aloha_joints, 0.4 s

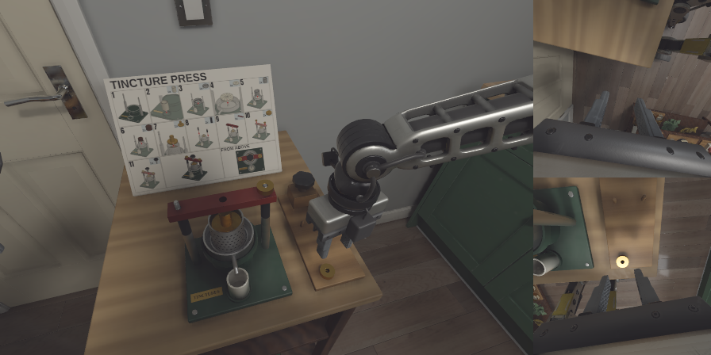R joints 105 54 -122 128 -95 69 63, 335 -205 916, -1 0 -100, 16 -99 0, 41. L joints 101 69 -95 120 -84 92 -40, 369 284 1017, 0 0 -100, -100 0 0, 44. Torso joints 438. Base. Camera 120 -22 1316, 71 -19 -68, -26 -97 0
[1.755, 1.209, -1.661, 2.092, -1.470, 1.614, -0.690, 0.40, 1.833, 0.945, -2.132, 2.227, -1.656, 1.204, 1.096, 0.37, 0.438, 0.000, 0.000, 0.000]

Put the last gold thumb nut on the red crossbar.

[1.750, 1.209, -1.664, 2.094, -1.476, 1.607, -0.689, 0.40, 1.639, 0.894, -2.169, 2.148, -1.852, 1.098, 0.794, 0.37, 0.441, 0.000, 0.000, 0.000]
